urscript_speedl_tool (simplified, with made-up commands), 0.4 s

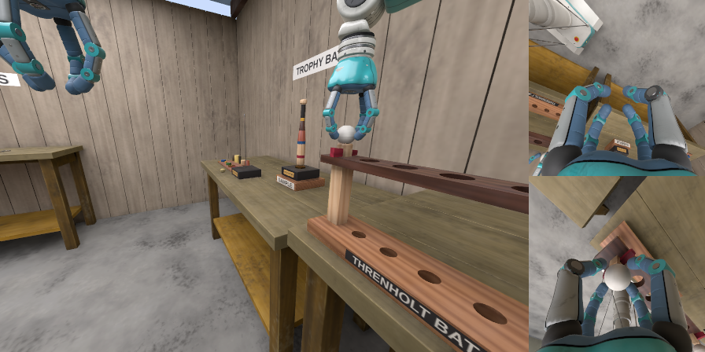R 161 14 382, -1 100 1, 45 1 -89, 43, tips 0 -27 123, 28 0 123, 0 29 123, -27 0 123. L -248 -52 250, 0 100 3, -98 1 -22, 28, tips 0 20 123, 21 0 123, 0 -21 123, -21 0 123. Base. Head -12 15. Camera 238, 0 26 97, 100 0 0

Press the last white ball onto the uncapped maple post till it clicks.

right: speedl(in_tool([-0.001, 0.000, -0.016, -0.01, -0.01, 0.00]), a=5)
right: rq_move(169)
right: set_thumb([0.000, 0.000, 0.000])
right: set_index([0.004, 0.000, 0.000])
right: set_middle([0.000, 0.000, 0.000])
right: set_ring([0.000, 0.000, 0.000])
left: speedl(in_tool([0.000, 0.000, 0.000, 0.00, 0.00, 0.00]), a=5)
left: rq_move(199)
left: set_thumb([0.000, 0.000, 0.000])
left: set_index([0.000, 0.000, 0.000])
left: set_middle([0.000, 0.000, 0.000])
left: set_ring([0.000, 0.000, 0.000])
set_base([0.000, 0.000, 0.000])
set_head([0.00, 0.00])
